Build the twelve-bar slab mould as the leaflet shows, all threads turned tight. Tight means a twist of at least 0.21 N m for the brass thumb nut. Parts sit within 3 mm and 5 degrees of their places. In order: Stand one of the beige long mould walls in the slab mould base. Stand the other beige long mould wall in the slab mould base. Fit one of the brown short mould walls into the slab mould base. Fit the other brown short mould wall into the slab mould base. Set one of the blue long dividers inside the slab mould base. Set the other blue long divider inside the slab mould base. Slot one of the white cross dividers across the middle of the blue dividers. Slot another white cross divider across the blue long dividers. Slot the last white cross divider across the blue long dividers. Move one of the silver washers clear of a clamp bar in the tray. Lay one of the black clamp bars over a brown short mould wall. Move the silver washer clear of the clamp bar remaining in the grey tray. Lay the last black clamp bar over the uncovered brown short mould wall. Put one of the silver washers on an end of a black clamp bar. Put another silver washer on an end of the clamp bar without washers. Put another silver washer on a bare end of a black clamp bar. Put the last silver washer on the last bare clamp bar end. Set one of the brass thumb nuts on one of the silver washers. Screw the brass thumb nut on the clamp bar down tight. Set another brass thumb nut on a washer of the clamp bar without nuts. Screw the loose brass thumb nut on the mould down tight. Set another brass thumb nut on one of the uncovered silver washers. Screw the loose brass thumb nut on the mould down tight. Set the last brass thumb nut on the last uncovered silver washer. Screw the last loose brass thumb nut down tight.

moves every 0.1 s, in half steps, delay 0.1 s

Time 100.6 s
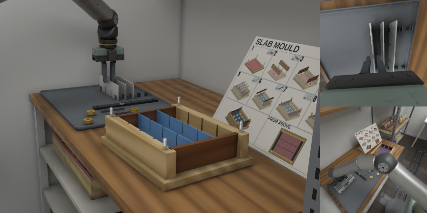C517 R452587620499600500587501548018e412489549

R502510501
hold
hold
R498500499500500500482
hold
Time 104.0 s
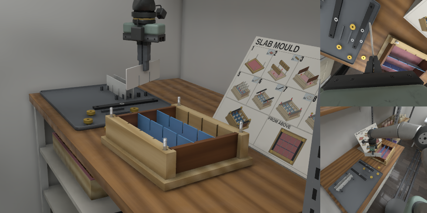C517 R491555526500600500586500448002e410467500

R539500404501530498500
R539502404500532500500
R538502405500530500500
R539508408500528500500
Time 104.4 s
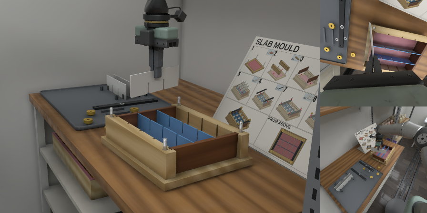C517 R500556504500600500571500430002e413473493

R537512414500528500500
R530522426498524499500
R523530440499520497500
R516534459501512498500
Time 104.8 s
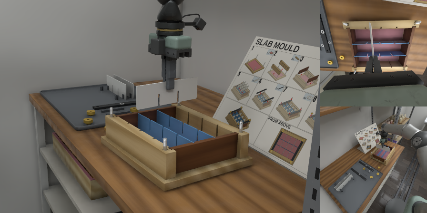C517 R507560488500600500557500418002e418482488

R511534476500506500500
R505526491498504499500
R501516498
R500508500500500500500
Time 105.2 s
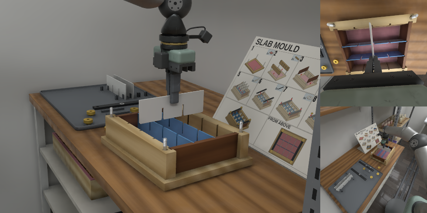C517 R508566484501600500554499416002e420486487

hold
hold
hold
hold
R501508498
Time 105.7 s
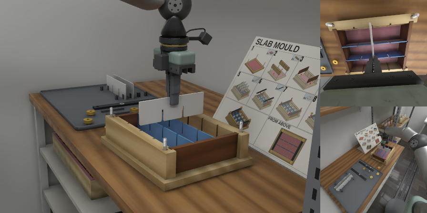C517 R508566484501600500554500416002e420486487

R504514495
R504516495
R501514498
R500516500
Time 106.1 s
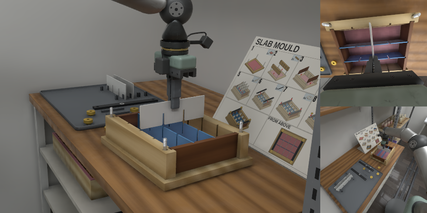C517 R509569484501600500554500416002e421488487

R500522500
R500536500
R500546500
R502546501
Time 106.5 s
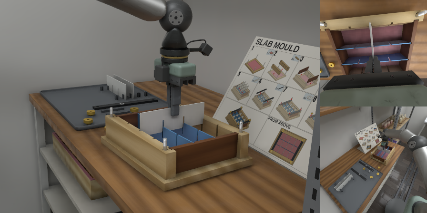C517 R509576484500600500554500416002e422491486

R500542500
R500530500
R500518500
hold
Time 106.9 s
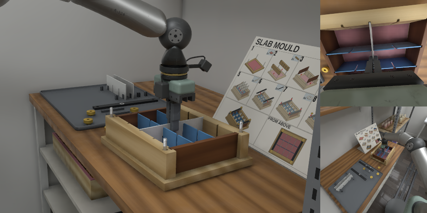C517 R509583484501600500554500416002e423494486

R500502500
hold
hold
R500502500500500500513
hold
